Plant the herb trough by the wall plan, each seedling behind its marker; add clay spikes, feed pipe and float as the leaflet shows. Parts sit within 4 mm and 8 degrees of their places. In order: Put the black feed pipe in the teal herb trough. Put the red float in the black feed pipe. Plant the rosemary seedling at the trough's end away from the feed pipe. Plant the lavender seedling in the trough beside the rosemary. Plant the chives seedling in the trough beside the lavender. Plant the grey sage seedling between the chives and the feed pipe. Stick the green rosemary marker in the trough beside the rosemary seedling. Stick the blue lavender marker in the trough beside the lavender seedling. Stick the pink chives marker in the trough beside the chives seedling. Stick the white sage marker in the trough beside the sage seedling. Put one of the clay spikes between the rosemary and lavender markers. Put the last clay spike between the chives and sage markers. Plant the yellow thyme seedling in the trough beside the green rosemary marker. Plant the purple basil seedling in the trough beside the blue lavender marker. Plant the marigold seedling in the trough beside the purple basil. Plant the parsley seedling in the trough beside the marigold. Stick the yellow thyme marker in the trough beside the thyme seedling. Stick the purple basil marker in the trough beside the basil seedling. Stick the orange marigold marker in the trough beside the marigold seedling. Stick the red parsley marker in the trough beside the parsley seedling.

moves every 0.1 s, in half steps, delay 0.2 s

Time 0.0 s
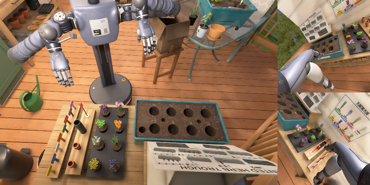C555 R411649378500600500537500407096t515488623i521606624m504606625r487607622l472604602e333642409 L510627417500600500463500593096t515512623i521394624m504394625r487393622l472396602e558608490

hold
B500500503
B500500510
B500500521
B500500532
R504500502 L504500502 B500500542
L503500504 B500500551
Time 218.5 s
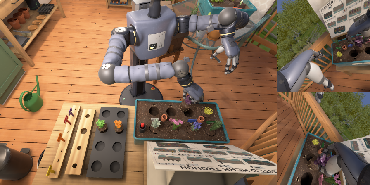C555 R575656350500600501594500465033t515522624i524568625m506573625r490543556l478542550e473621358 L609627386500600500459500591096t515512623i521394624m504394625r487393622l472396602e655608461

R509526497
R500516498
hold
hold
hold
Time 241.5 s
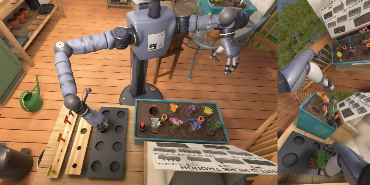C555 R452698331500600500594500465054t515513624i524581625m506582625r490540566l478539559e401630408 L609627387500600500459500591096t515512623i521394624m504394625r487393622l472396602e655608461

hold
R500500500
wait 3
Rt500505500i500495500m500495500
hold
Rt500505500i500495500m500495500
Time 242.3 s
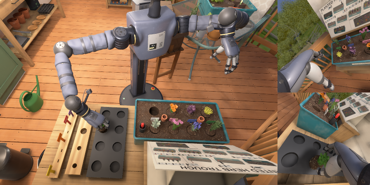C555 R452699331500600500594500465054t515513624i524581625m506581625r490540566l478539559e401630408 L609627387500600500459500591096t515512623i521394624m504394625r487393622l472396602e655608461

Rt500504500i500495500m500495500
Rt500504500i500495500m500495500
Ri500495500m500495500
Rt500503500i500495500m500495500
Rt500504500i500495500m500495500
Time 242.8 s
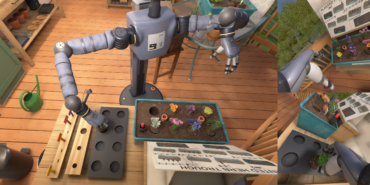C555 R452699331500600500594500465038t515520624i524573625m506573625r490540566l478539559e401630408 L609627387500600500459500591096t515512623i521394624m504394625r487393622l472396602e655608461

Ri500495500m500495500
Rt500504500i500495500m500499500
Rt500499500i500497500
Rt500507499i499497499m500495498r500500499
Rt501514497i499494498m500491497r500500497l501501498
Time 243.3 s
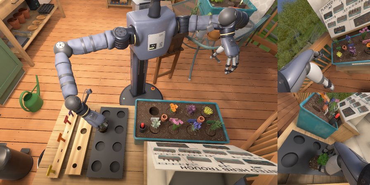C555 R452699331500600500594500465030t515522624i524567626m506569626r490540566l478539559e401630408 L609627387500600500459500591096t515512623i521394624m504394625r487393622l472396602e655608461

Rt501515497m500492497
Rt501514496i499493498m500492497r500500497l501501497
Rt501514497r500500497
Rl500500498
Rr500500497l500500498
hold
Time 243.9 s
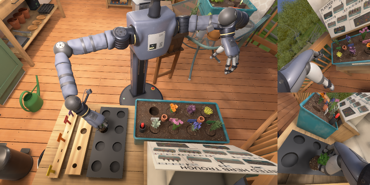C555 R452699331500600500594500465027t516525624i524565625m506567625r490540562l479540556e401630408 L609627387500600500459500591096t515512623i521394624m504394625r487393622l472396602e655608461

R500494500r500501497l500501498
R500482500
R500466502t500513497r500501498l500501498
R502452502
R506436501500502500500t500514496m500491497r500501498l500501498
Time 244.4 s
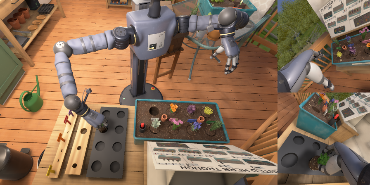C555 R452697331500600500594500465027t516524624i524565625m506567625r490541558l478541553e401630408 L609627386500600500459500591096t515512623i521394624m504394625r487393622l472396602e655608461

R512424502500508500500t501516496i499492498
R521424505500512500500t501518496i499491498m500490497r500501499
R531430507500516500500t502519495m500489496r500501499
R545436511500518500500
R557442513500520500500
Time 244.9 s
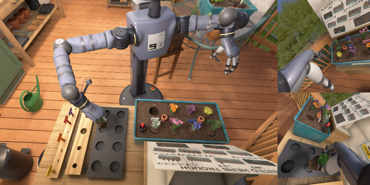C555 R455678332500600500591500459026t515525624i524565625m506567625r490542556l478542551e400629411 L609627387500600500459500591096t515512623i521394624m504394625r487393622l472396602e655608461

R568448517500522500500
R582454519500522500500
R592460523500524500500
R597468524500526500500
R599474524500526498500
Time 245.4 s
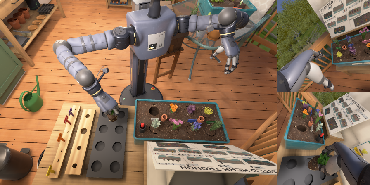C555 R473664337499600500581500442026t515525624i524565625m506567625r490543556l478542551e401629409 L609627387500600500459500591096t515512623i521394624m504394625r487393622l472396602e655608461

R601480525500526498500e540500431 Le500500500
R601482525500526500500
R601482525500526500500
R601488525502526498500
R601490525500526498500
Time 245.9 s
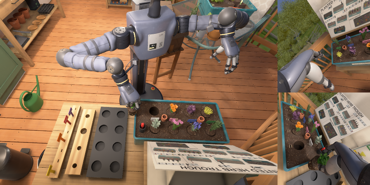C555 R498658343499600499566500425026t515525624i524565625m506567625r490543556l478542551e410629392 L609627387500600500459500591096t515512623i521394624m504394625r487393622l472396602e655608461

R595500524500524500500e591488424
R582512521500520500500
R562522516500514500500
R541532511500508500500
R521534505
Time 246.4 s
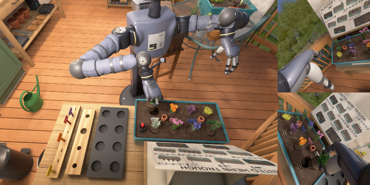C555 R526658349500600500547500412026t516525624i524564625m506567625r490543556l478542551e433627371 L609627386500600500459500591096t515512623i521394624m504394625r487393622l472396602e655608461

R508526503
R500514500
R500506502
hold
hold
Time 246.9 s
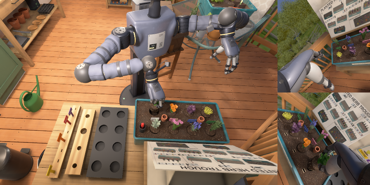C555 R530665350500600500545500411025t516525624i524564625m506567625r490543556l478542551e439630367 L609627386500600500459500591096t515512623i521394624m504394625r487393622l472396602e655608461

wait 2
R500502500498500500500
R500506498496500499500
R500508500494500501500
R502508502494500501500
R502510502492500501500
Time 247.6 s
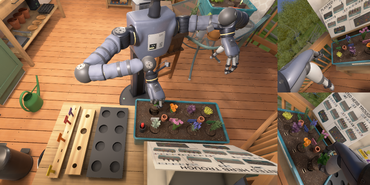C555 R530666350500600498545499411025t516525624i524564625m506567625r490543556l478542551e439631367 L609627387500600500459500591096t515512623i521394624m504394625r487393622l472396602e655608461

R500512500492500501500
R500520500
R500528500
R500538500
R500544500
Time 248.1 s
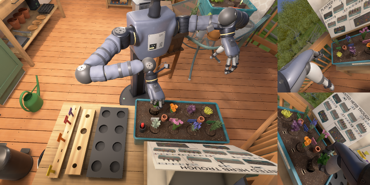C555 R530669350499600492545493411025t516525624i524564625m506567625r490543556l478542551e439633367 L609627387500600500459500591096t515512623i521394624m504394625r487393622l472396602e655608461

R500542500e500510502
R500536502e500508502
R500524500
R500514500
R498506500
